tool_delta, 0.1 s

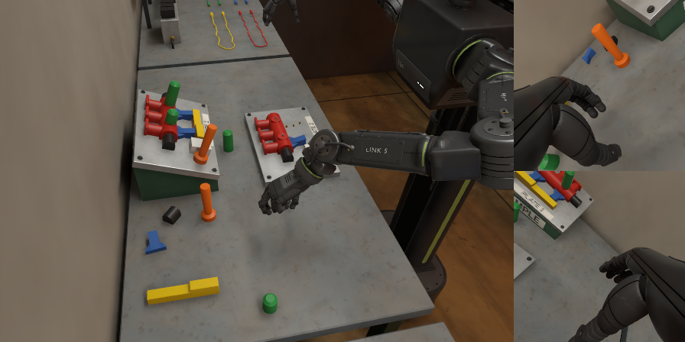R 82 472 1211, 0 100 0, -99 0 -17, 81, tips 13 -10 103, 18 89 104, 3 90 105, -11 90 102, -24 88 86. L 57 659 583, 1 100 1, 98 -1 18, 43, tips 13 -11 104, 20 -67 105, 5 -68 104, -8 -34 56, -18 -32 50. Base. Camera 749, 0 68 73, 100 0 0

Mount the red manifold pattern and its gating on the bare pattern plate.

R500500500500500500500t500500500 L432478501501500500499t500500500m500501500l500500500 B500500500
